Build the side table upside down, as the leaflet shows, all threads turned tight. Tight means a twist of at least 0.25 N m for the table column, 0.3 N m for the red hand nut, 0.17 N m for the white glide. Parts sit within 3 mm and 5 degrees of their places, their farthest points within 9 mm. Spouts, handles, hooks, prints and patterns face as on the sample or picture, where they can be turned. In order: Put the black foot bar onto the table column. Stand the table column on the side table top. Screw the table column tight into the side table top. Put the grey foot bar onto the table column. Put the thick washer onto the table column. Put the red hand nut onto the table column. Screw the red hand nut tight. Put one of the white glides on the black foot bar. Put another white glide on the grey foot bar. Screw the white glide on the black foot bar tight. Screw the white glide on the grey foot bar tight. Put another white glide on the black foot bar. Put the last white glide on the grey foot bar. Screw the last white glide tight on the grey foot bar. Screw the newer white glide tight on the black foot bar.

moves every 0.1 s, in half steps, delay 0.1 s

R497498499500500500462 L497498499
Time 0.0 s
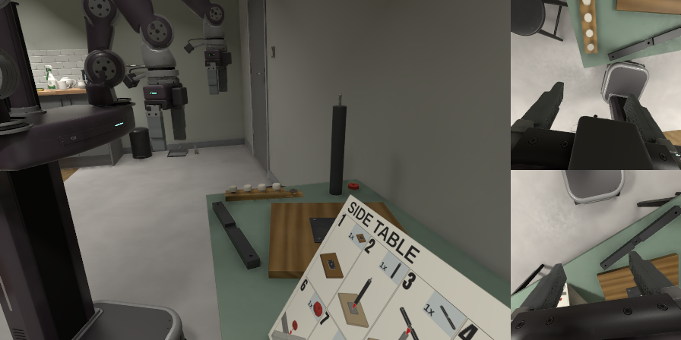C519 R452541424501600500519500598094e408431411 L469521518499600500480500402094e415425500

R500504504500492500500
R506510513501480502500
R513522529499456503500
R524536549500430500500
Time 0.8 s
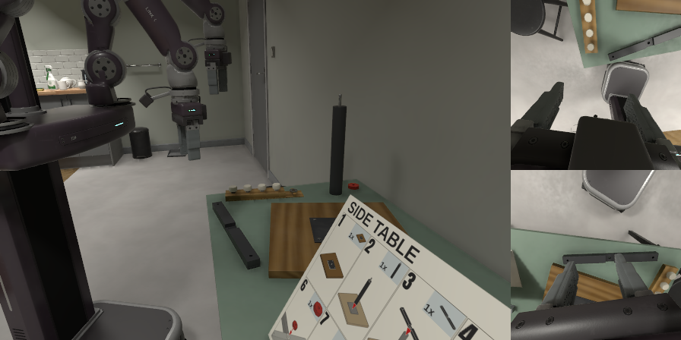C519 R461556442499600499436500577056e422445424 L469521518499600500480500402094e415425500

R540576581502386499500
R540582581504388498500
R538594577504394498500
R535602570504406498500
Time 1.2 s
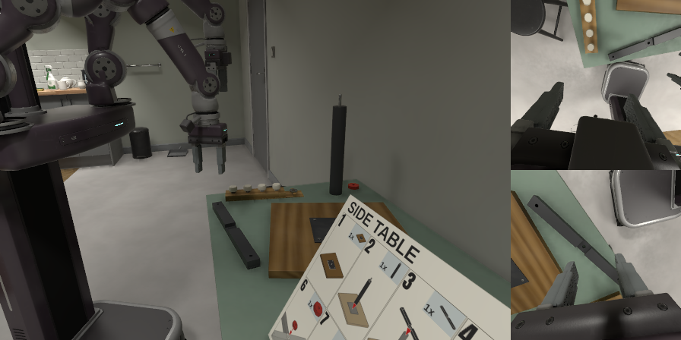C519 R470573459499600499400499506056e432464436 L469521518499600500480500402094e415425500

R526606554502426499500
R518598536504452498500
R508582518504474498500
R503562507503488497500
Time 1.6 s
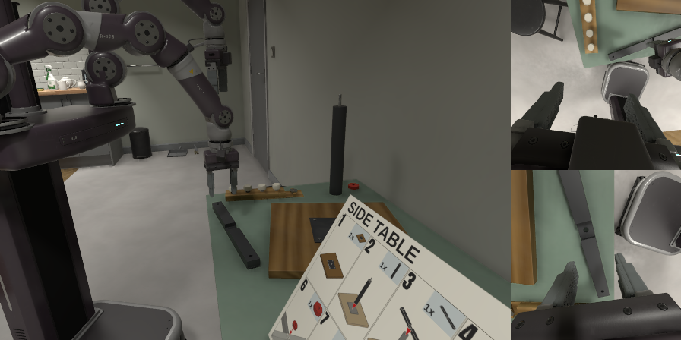C519 R475594468499600499406499467056e437486442 L469521518499600500480500402094e415425500

R501540502
R499524498
R499510498
R497502499500500500500
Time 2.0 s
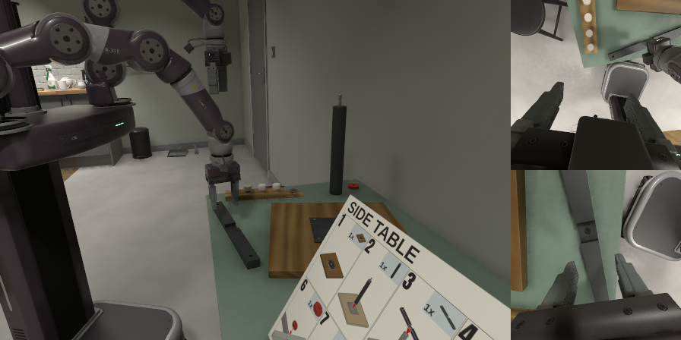C519 R475601468500600500406500465056e437491443 L469521518499600500480500402094e415425500

hold
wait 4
R499496498
R497496497
hold
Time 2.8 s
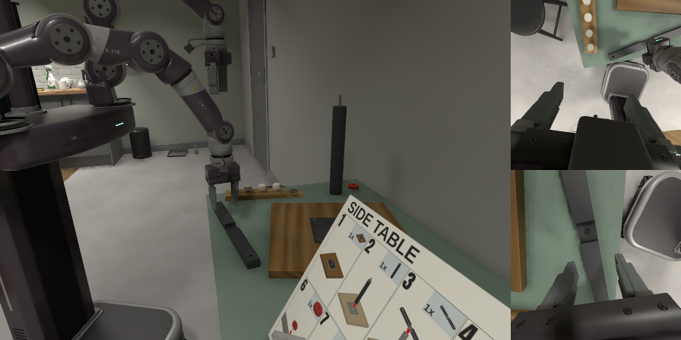C519 R475601468500600500406500465056e437491443 L469521518499600500480500402094e415425500

R497498499
hold
R500500500
R505512502
R510528502
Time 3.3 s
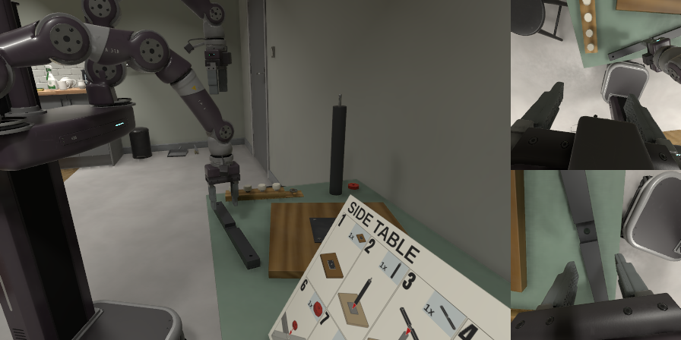C519 R475601468500600500406500465056e437492443 L469521518499600500480500402094e415425500

R510550502502500499500
R505564502
R502562499
R499548498
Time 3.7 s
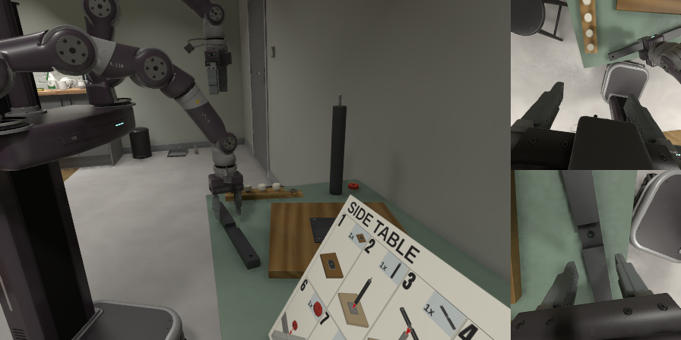C519 R477612469499600500406499465056e438506443 L469521518499600500480500402094e415425500

R499528498
R497514499
hold
R498500501
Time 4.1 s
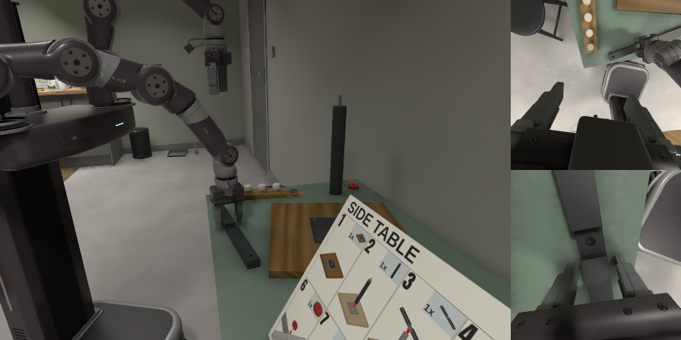C519 R477618469500600500406500465056e438510443 L469521518499600500480500402094e415425500

hold
R499498498499500498468
hold
R497498499500500500500
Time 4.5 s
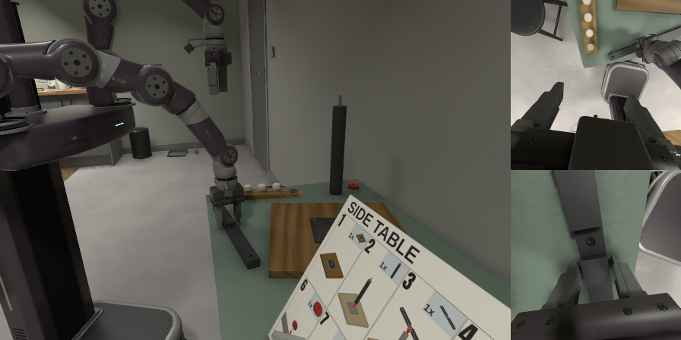C519 R477618469500600500406500465033e438510443 L469521518499600500480500402094e415425500

hold
hold
hold
R499484498
R499466498
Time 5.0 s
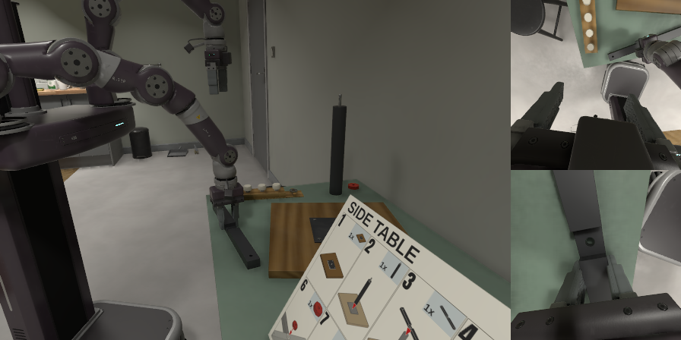C519 R477617469500600500406500465034e438509443 L469522518499600500480500402094e415425500

R501436497
R499408492500502500500
R492390473498506501500
R489386450498512501500
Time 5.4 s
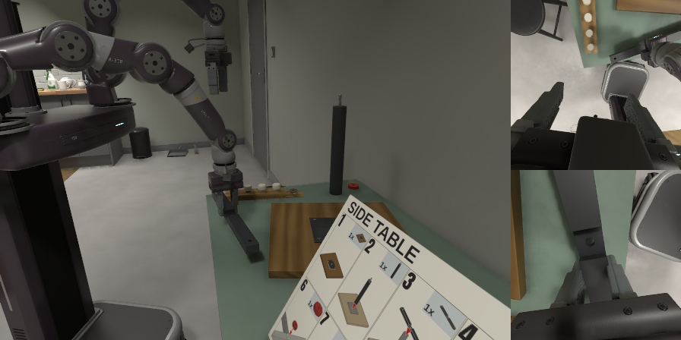C519 R476601466500600501406501467034e438491442 L469522518499600500480500402094e415425500

R486392428498518501500
R482402414499522503500
R478410405499526503500
R476418397498530501500
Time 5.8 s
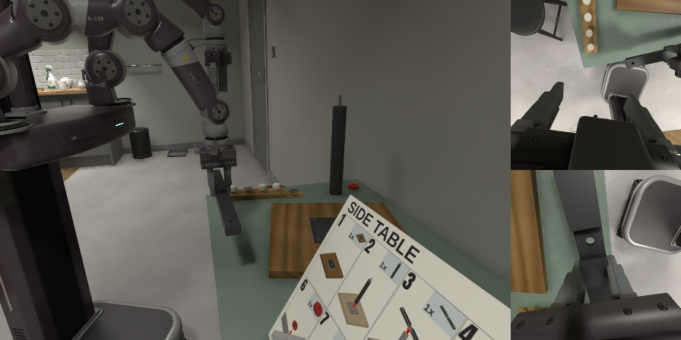C519 R473580450500600502402500482034e436468431 L469521518499600500480500402094e415425500

R475424393496532502500
R476430390496534502500
R475434389498536501500
R474436387498538501500
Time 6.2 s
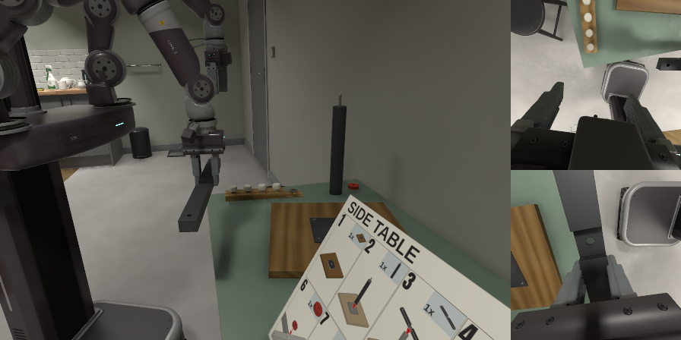C519 R469567430500600501400500504034e432455420 L469521518499600500480500402094e415425500

R473438385496540502500
R475440384496542502500
R476442386498544501500
R475442384498546501500
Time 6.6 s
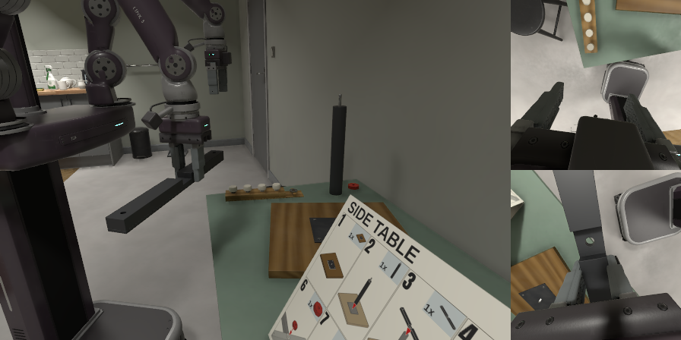C519 R463554403500600501407500537034e422441401 L469521518499600500480500402094e415425500

R473442385498546501500
R476446390496544502500
R479452402496540502500
R481460417498534501500
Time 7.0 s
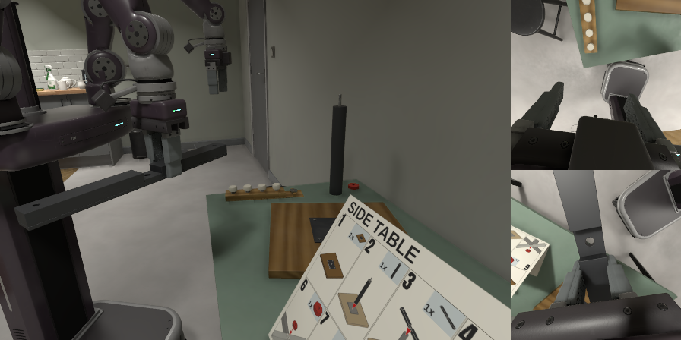C519 R458543380500600501424500565034e413434390 L469521518499600500480500402094e415425500

R485468437498526501500
R490476452498518501500
R493484470498512501500
R495490483
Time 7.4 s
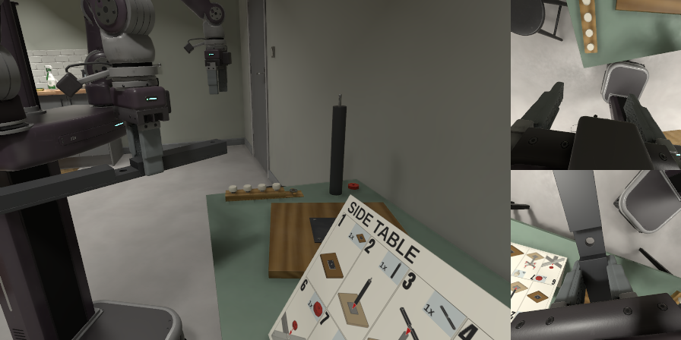C519 R455539370501600501434500575034e410433387 L469521518499600500480500402094e415425500

R497492493498502501500
hold
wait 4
R498498501
R498498501499500503500
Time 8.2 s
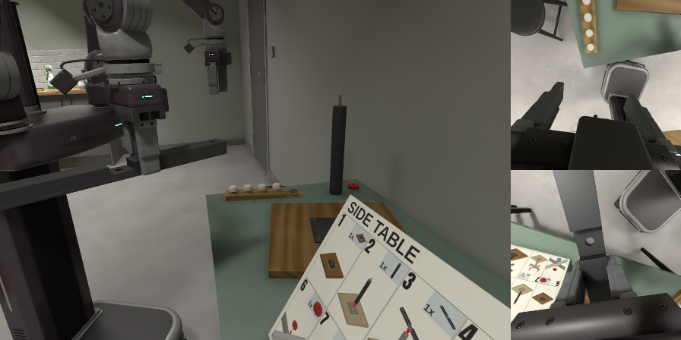C519 R455538369500600501435500576034e409433386 L469521518499600500480500402094e415425500

hold
hold
hold
B502500501
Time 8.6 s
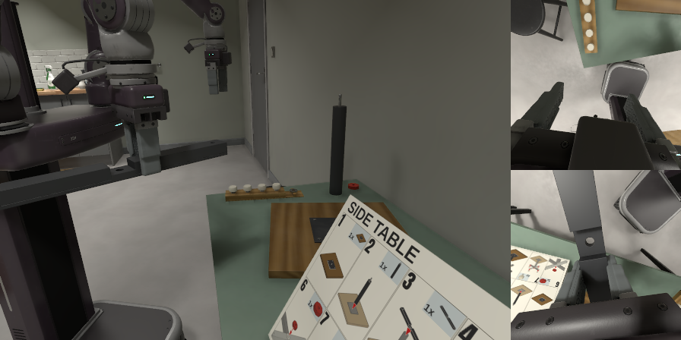C519 R455538369499600500435499576034e409433386 L469521518499600500480500402094e415425500

B508500504
B517500508
B526500513
B535501517
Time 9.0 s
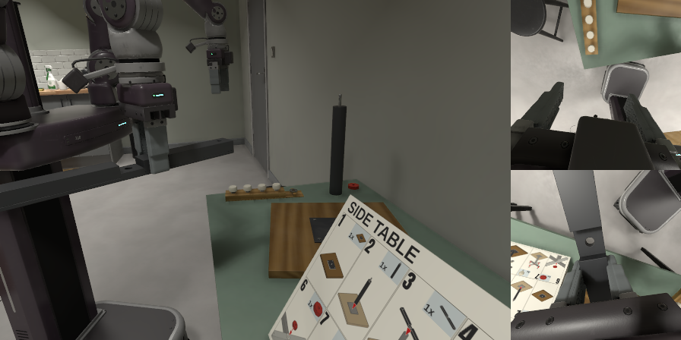C519 R462538370500600500433500574034e417433386 L473521519499600500483500402094e420425500

B543501521
B551501525
B556501528
B562502530
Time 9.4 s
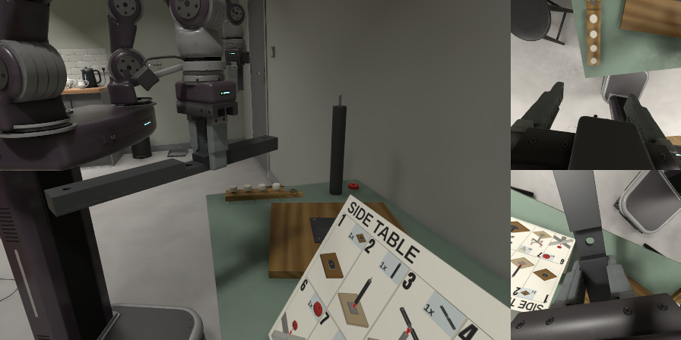C519 R489538374500600500428500569034e442433386 L488521523499600500490500401094e437425501

B565502532
B568502534
B568502534
B570502535
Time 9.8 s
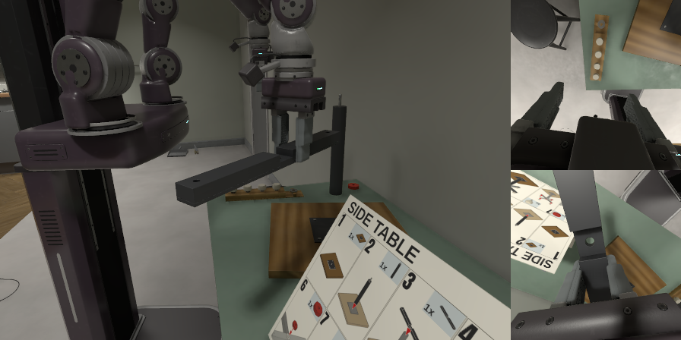C519 R524538382499600500422499562034e476433390 L509521530499600500500500400094e460425503

B568502534
B568502533
B563502531
B558502529
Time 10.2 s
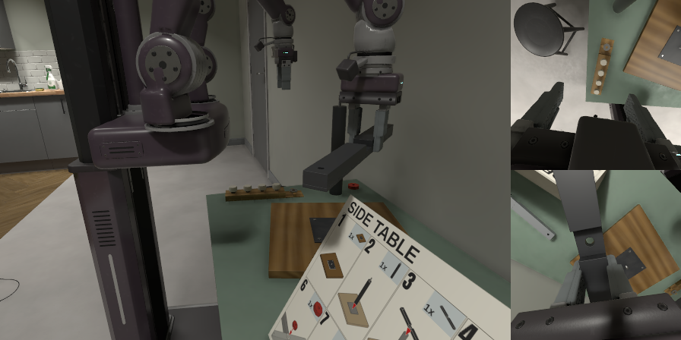C519 R555538392499600500416499555034e502433395 L527521539499600500508500400094e477425507

B553501526
B547501523
B539501519
B531501515
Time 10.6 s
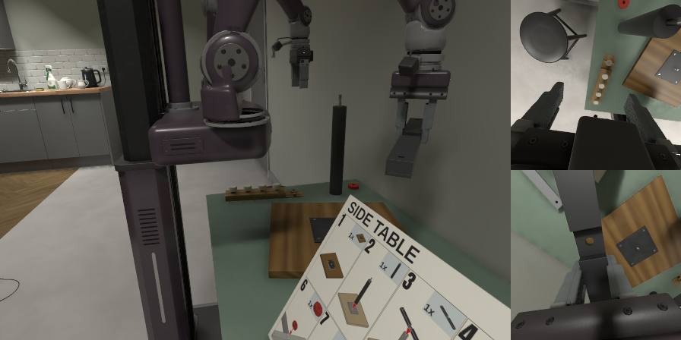C519 R582538404499600500412499548034e533433404 L543522548499600500516500401094e498425513

B523500511
B513500507
hold
hold
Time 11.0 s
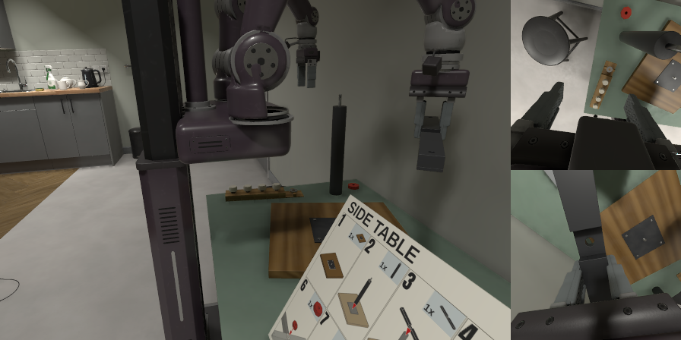C519 R590538408499600500411499546034e540433407 L546522551499600500519500402094e502425515

hold
hold
hold
L511500491500494500484
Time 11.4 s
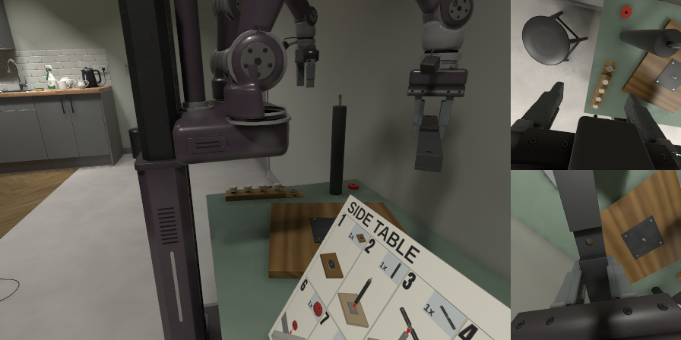C519 R589538408499600500411499546034e540433407 L546521551499600500519500402094e503425515

L522500475501486497500
L543504453501472497500
L563508435499460498500
L574510426498454501500
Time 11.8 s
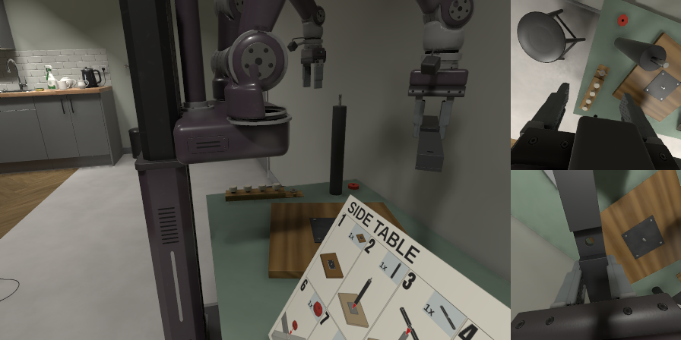C519 R589538408500600500411500546034e540433407 L555523542500600501537501407078e507426513

L575508427498452501500
L568496441499458498500
L557484460498466496500
L542486477498476496500
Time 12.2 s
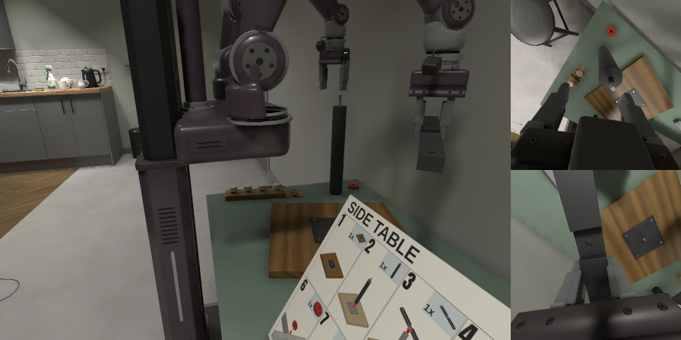C519 R589538408499600500411499546034e540433407 L570522530499600501563501423078e515428510

L528498490497486499500
L514508496
L504510498499498498500
hold
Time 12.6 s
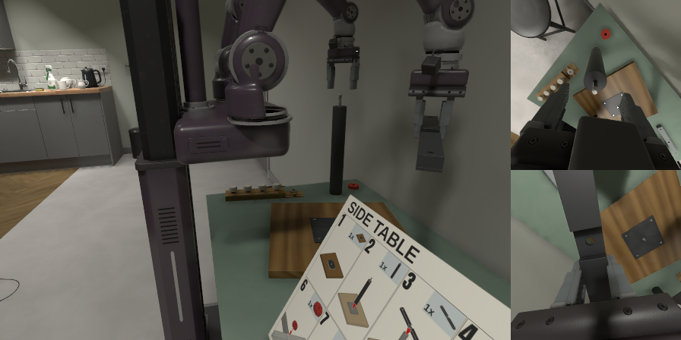C519 R589538408499600500411499546034e540433407 L574523528500600500568500427078e518430510

hold
hold
hold
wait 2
L496498500
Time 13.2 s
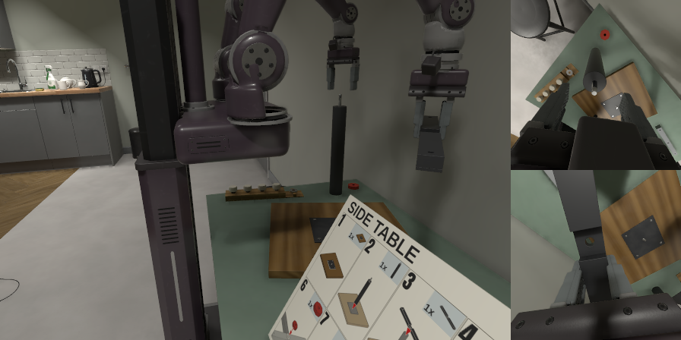C519 R589538408499600500411499546034e540433407 L574523528500600500568500427078e518430510

hold
hold
hold
L496510500
L493524499
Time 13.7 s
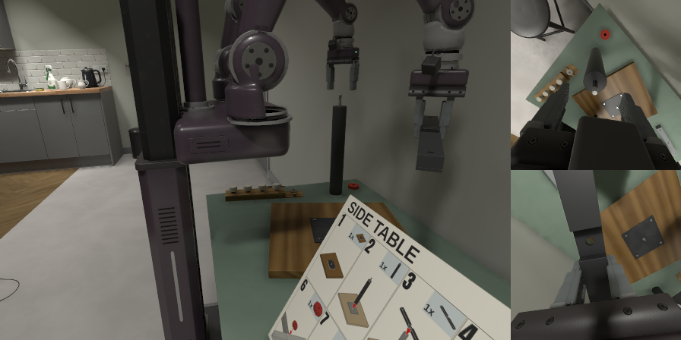C519 R589538408499600500411499546034e540433407 L574524528500600500568500427078e518430510

L493546499
L495564498
L495574498
L496570500502500499500
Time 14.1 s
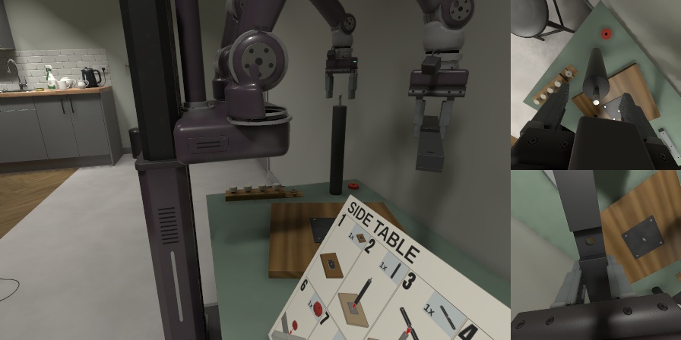C519 R589538408499600500411499546034e540433407 L573535528500600500568500427078e523434512

L496556502
L498540501
L498522501
L497512499
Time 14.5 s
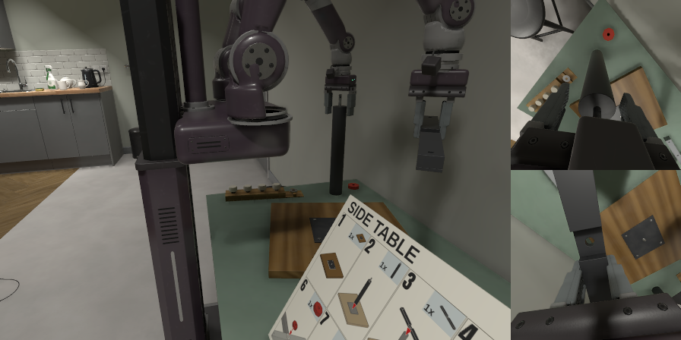C519 R589538408499600500411499546034e540433407 L572546528500600500568500427078e528438513

L497504499
hold
hold
L498498501500500500460
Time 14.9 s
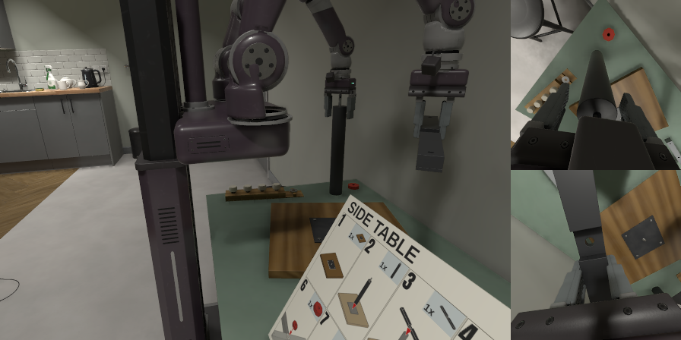C519 R589538408499600500411499546034e540433407 L572547528500600500568500427078e528439513

hold
hold
hold
hold
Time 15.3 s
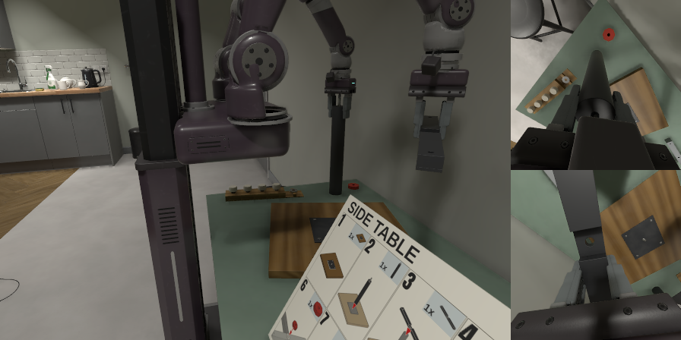C519 R589538408499600500411499546034e540433407 L572547528500600500568501427048e528439513

hold
L497488499
L497476499499500498500
L499454498
L498438495500496500500
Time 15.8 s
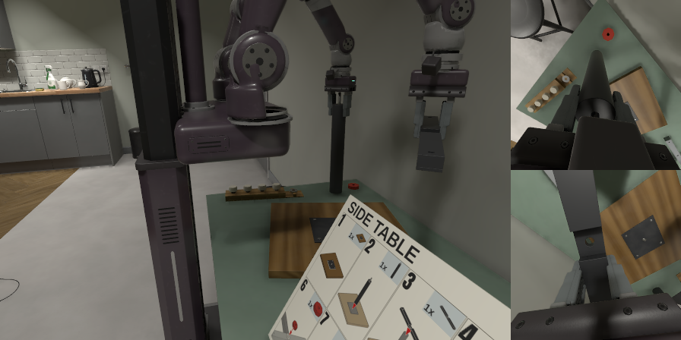C519 R589538408499600500411499546034e540433407 L572543528500600500568500427048e526436513

L494428476500482500500
L486430454499464498500
L479446428499444498500
L474462411499432498500
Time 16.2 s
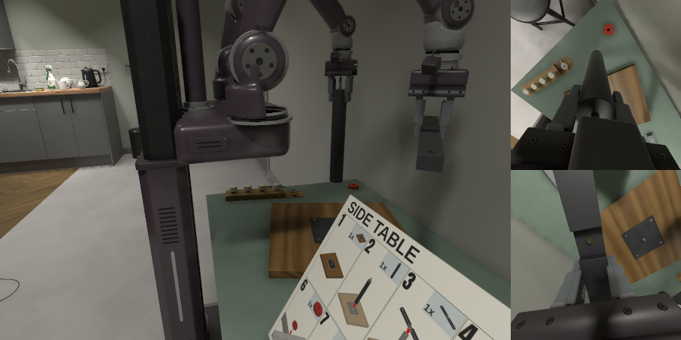C519 R589538408499600500411499546034e540433407 L570530519500600500584500446048e517430507

L471476404500428500500
L470484402498426501500
L471490399497426499500
L472492401497430499500
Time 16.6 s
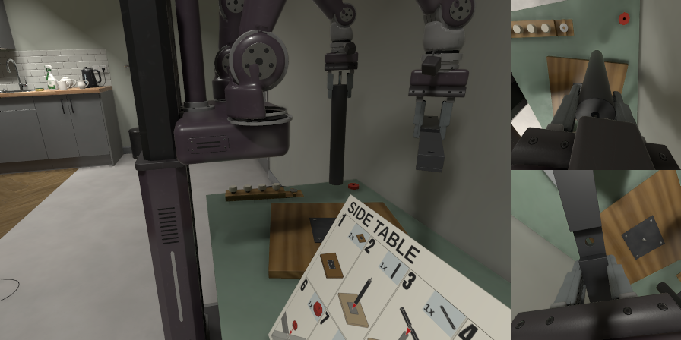C519 R589538408499600500411499546034e540433407 L564527499500600501600500497048e510426498

L470494402498430501500
L470496402496430502500
L471496406498434501500
L473498414498440501500
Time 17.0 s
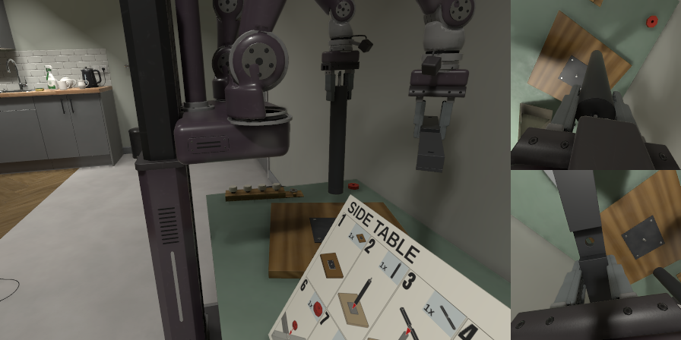C519 R589538408499600500411499546034e540433407 L558527479500600500589500545048e507426492

L476498425497450499500
L480498439497458499500
L485498456500468500500
L488498468500476500500
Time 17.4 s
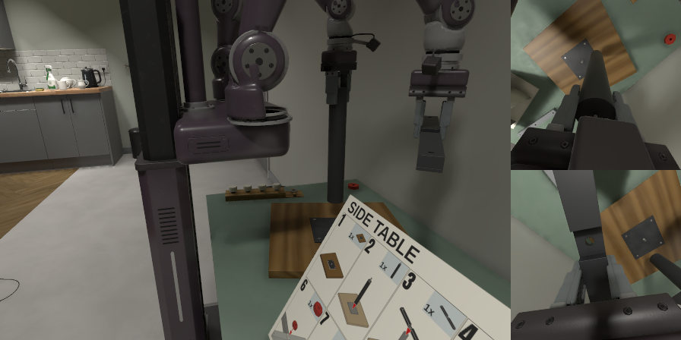C519 R589538408499600500411499546034e540433407 L555527465500600500571500571048e506426488

L491496480498486501500
L493496490498492501500
L497496497
hold
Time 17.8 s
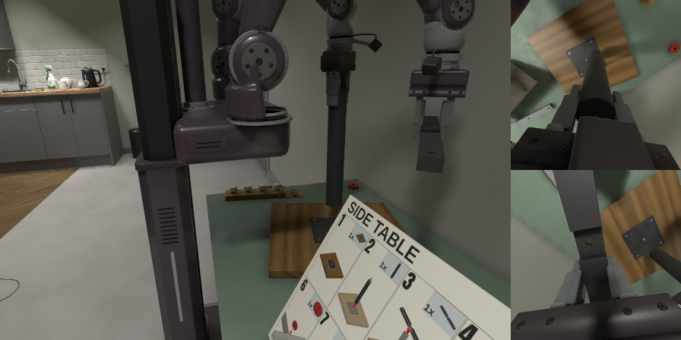C519 R589538408499600500411499546034e540433407 L554528462500600500565500576048e506426487

hold
R496490502 L498490501
R496478502e500482500 L498476501e500480500
R498462501e502466499 L498462501e500462500
R498456501e502458499 L498456501e502456499
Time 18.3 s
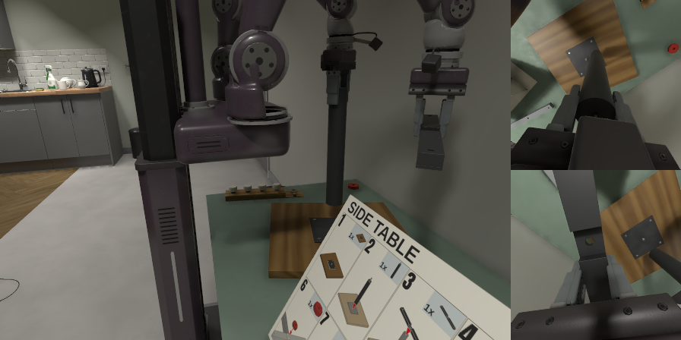C519 R589535408499600500411499546034e540429407 L554525462500600500565500576048e506422487

R496464500e502464499 L496462502e500464500
R498476501e502478499 L496474502e502478499
hold
hold
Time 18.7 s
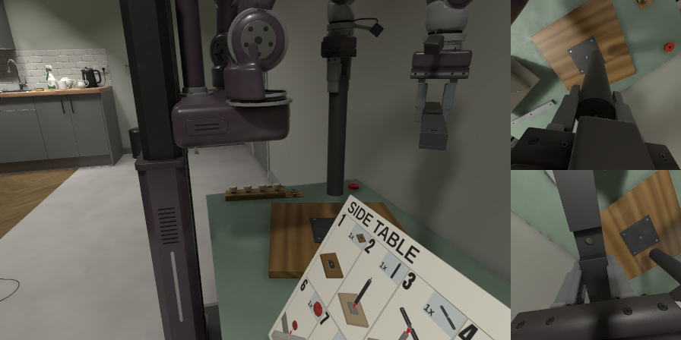C519 R589530408499600500411499546034e540424407 L554519462500600500565500576048e507417487

hold
hold
L497498493499502498500
L497500484501504497500
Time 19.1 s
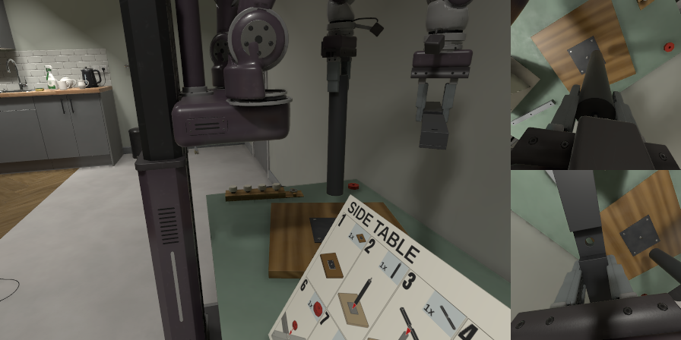C519 R589530408499600500411499546034e540424407 L554519462500600500566500575048e507417486

L497504469502510499500
L499510454500514500500
L501522447498516501500
L500532450498514501500
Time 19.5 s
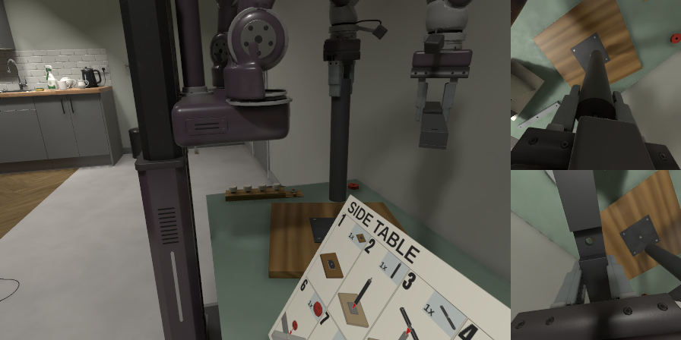C519 R589530408499600500411499546034e540424407 L554523453500600500572499569048e510420481

L498536466500510500500
L497536484
L497530497
L496520502
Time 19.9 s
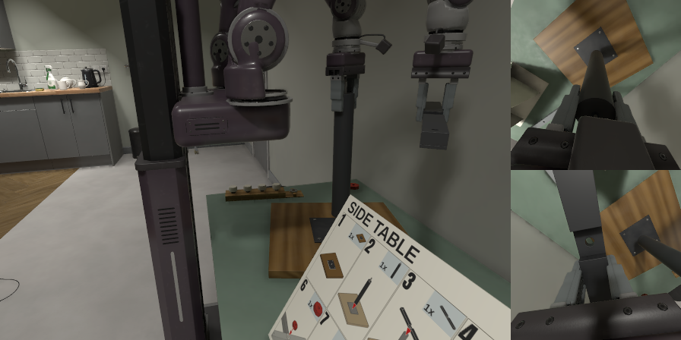C519 R589530408499600500411499546034e540424407 L554531448500600500575500566048e515424476

L496510502
L496504502
hold
hold
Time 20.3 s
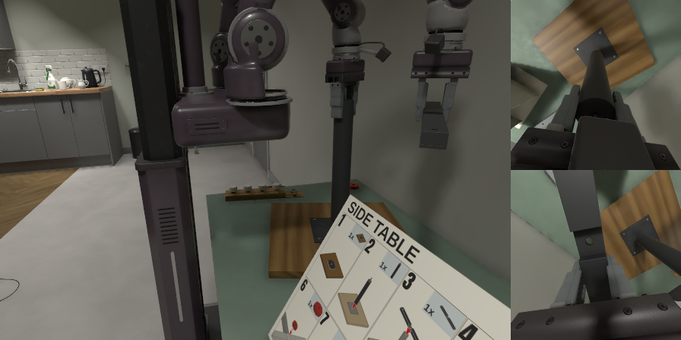C519 R589530408499600500411499546034e540424407 L554533448500600500575500566048e516425475

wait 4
L497494503
hold
hold
hold
L496498502
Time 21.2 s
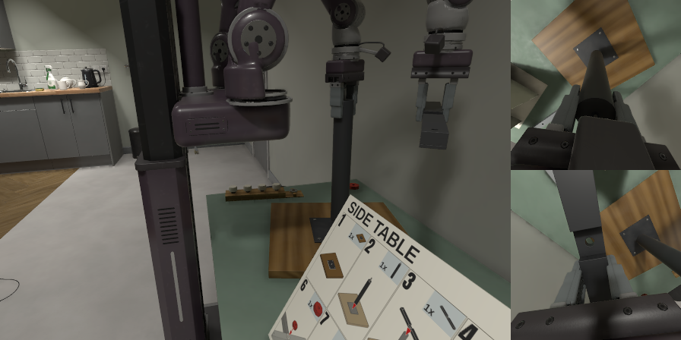C519 R589530408499600500411499546034e540424407 L554533448500600500575500566048e516424475

L493500503
L491502504
L491504504
L493504503
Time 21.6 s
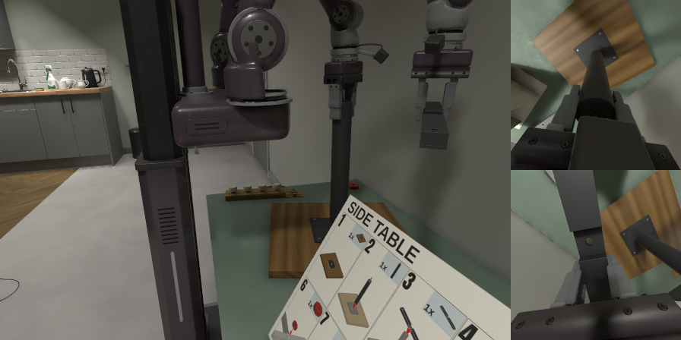C519 R589530408499600500411499546034e540424407 L553535449500600500575500566048e516425475

L495502502
L496504502
L497506503
L497506503
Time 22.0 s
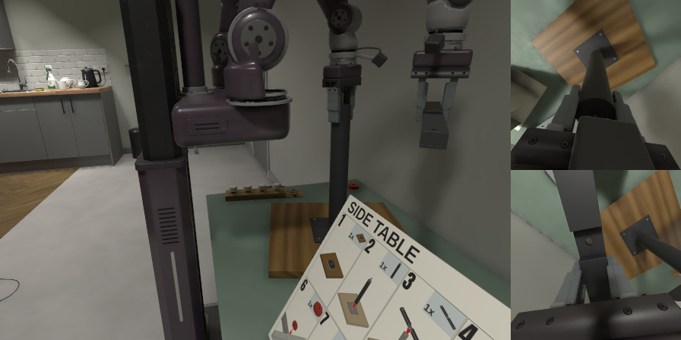C519 R589530408499600500411499546034e540424407 L553537449500600500575500566048e517426474

L496506502
L498506501
L501504502
L504502500
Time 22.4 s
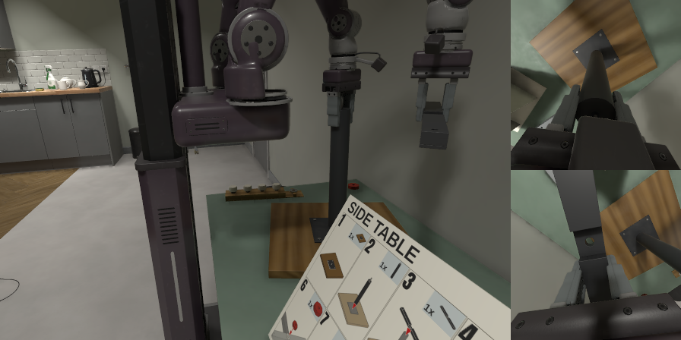C519 R589530408499600500411499546034e540424407 L553539449500600500575500566048e518427474

L503502501
L499504503
L498494501
hold
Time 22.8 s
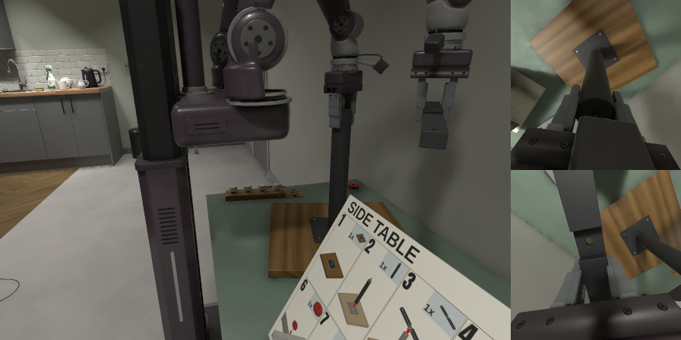C519 R589530408499600500411499546034e540424407 L553539449500600501575500566048e519427473

hold
hold
hold
hold
L497496503499550498500
